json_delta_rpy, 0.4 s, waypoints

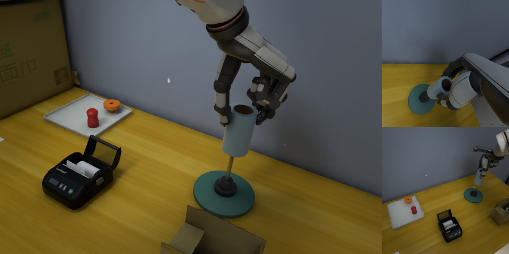R 700 -1 977, 0 0 -100, 94 -34 0, 49, tips 22 32 176, 33 103 177, 9 103 177, -14 60 80, -31 59 72. Camera 260 -281 1262, 61 58 -54, 73 -68 10

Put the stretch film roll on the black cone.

{"arm": {"position": {"x": 0.4, "y": -0.6, "z": -73.4}, "rotation": {"roll": 0.1, "pitch": -0.2, "yaw": 0.0}, "grip": 0.26, "thumb": {"thumb_x": 2.0, "thumb_y": 28.1, "thumb_z": -7.2}, "index": {"index_x": -1.8, "index_y": -14.8, "index_z": -3.0}, "middle": {"middle_x": -1.1, "middle_y": -13.8, "middle_z": -4.1}, "ring": {"ring_x": -0.2, "ring_y": 0.4, "ring_z": -0.2}, "little": {"little_x": 0.6, "little_y": 0.0, "little_z": -0.1}}}
